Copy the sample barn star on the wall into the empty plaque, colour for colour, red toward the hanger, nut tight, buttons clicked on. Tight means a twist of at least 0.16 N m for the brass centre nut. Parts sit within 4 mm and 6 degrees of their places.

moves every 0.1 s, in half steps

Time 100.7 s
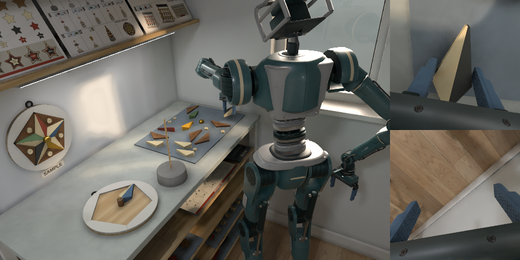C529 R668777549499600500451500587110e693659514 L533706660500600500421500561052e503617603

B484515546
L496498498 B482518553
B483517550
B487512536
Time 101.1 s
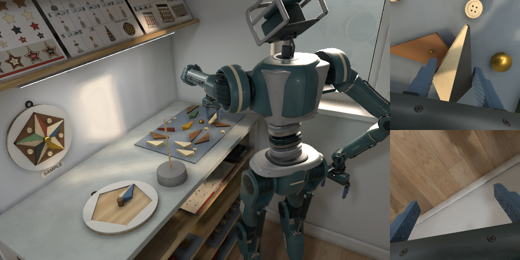C529 R658776552500600500439500579110e688659521 L507706642500600500413500548052e487617582

B494505517
hold
hold
hold
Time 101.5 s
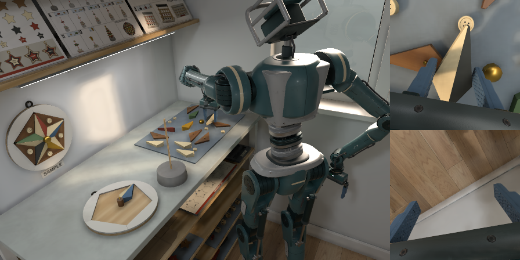C529 R658776552500600500438500578110e687659523 L506706640500600500412500547052e485617577

hold
hold
hold
L498472500
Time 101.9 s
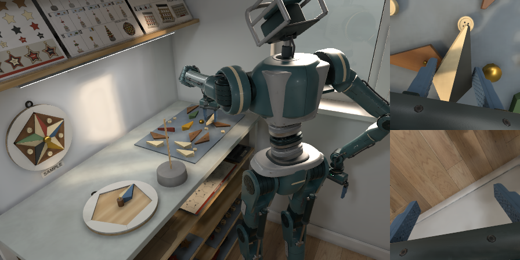C529 R657776552500600500438500578110e687659523 L505706640500600500412500547052e485617577

L492448496
L471454480500496500500
L446478461500492500500
L419490444500488500500e432474450
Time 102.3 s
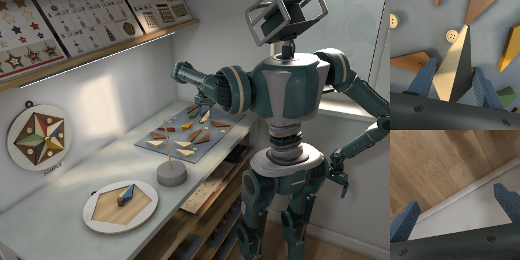C529 R657776552500600500438500578110e687659523 L497698634500600500410500544052e477610573

L401494433498486500500e423482434
L394492426498486500500e418494418
L392494424500486500500e426494416
L398496423500486500500e435496411
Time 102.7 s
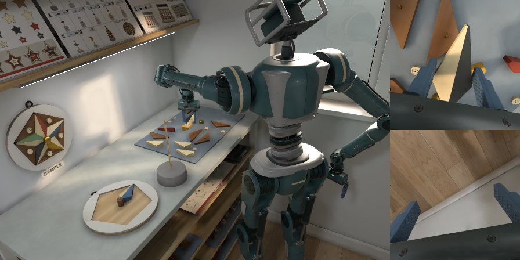C529 R657776552500600500438500578110e687659523 L474696618500600500406500534052e460608556

L402494419500484500500e441508407
L406496411498484500500e449506403
L409496407498484500500
L413496405500484502500
